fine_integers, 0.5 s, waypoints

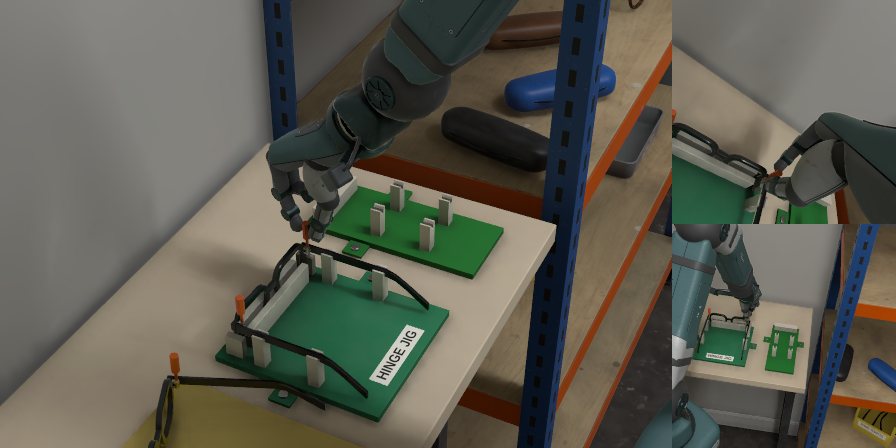R 587 91 77, 0 0 -100, 99 14 0, 3, tips 16 35 124, 16 60 126, 7 45 69. Camera -121 633 775, 61 -50 -62, -65 -76 -3
58708,9102,7740,-20586,-23730,-12,265,1558,3467,12429,1632,5984,12597,650,4480,6937

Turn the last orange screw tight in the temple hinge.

58717,9101,7748,-20619,-23725,11,0,1458,4908,12244,2157,4528,12312,648,4471,6937
